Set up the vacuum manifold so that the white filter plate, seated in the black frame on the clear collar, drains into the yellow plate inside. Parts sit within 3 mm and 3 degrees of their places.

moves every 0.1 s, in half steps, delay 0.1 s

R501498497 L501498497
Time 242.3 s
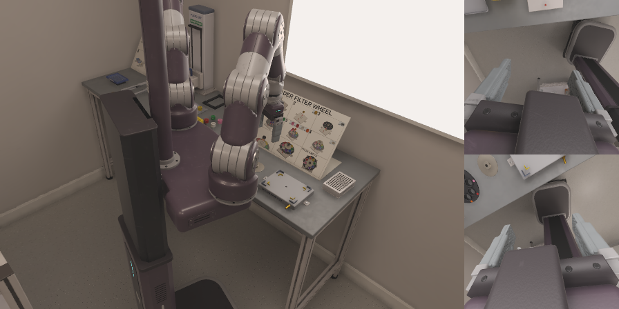C537 R540675514500600499549500413094e524569467 L446681596500600500550500413094e454571551

B501502501
B502506504
B504512507
R496500502 B507519511
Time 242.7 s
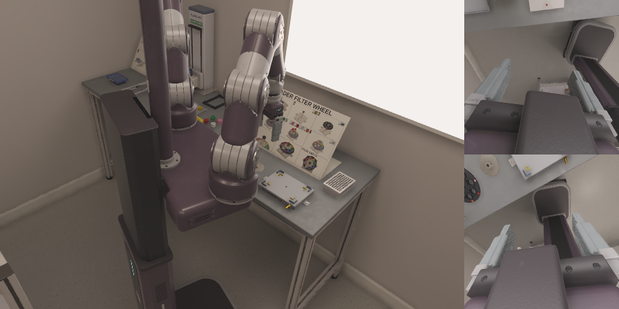C537 R539675517500600499550500413094e523569471 L444680597500600500551500414094e452571553

B509525515
B511531518
B512536521
B514541524
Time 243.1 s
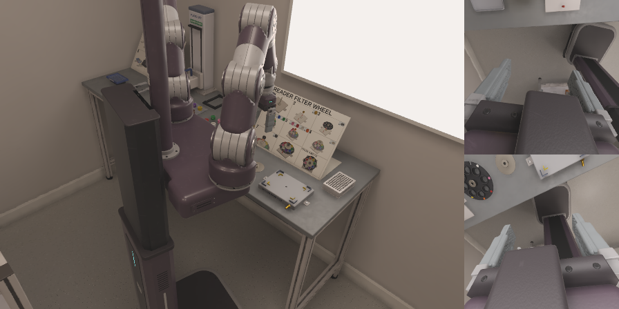C537 R534675532500600499554500416094e521569482 L435680608500600500555500416094e447571562

B516546527
B517550530
L498500501 B518554532
B519557534
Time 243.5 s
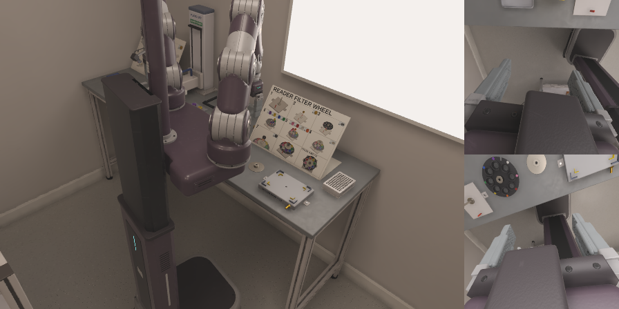C537 R523675559500600499561500421094e514569507 L418680626500600500562500421094e434571580

R499498498 B519561536
B520562536
B521563537
B521564538
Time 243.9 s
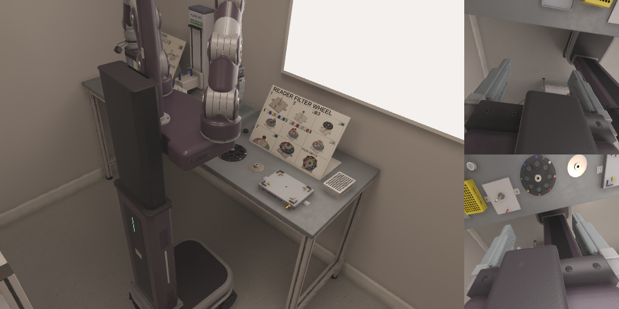C537 R505675592500600499569499428094e503569538 L393681647500600500570500429094e415571603

B521564537
B520563537
B520562537
B520561536
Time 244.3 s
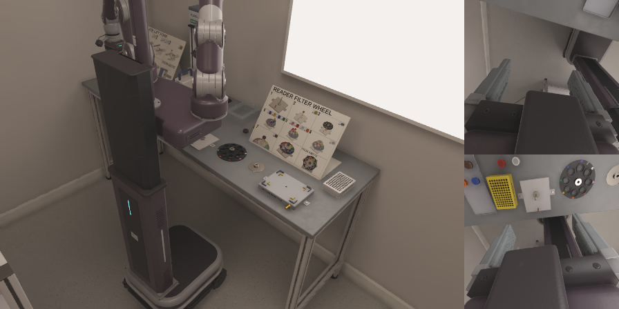C537 R479675627500600499578499438094e482569578 L362681667500600500579500439094e386571629

B520559535
B519556533
B518553531
B516548528
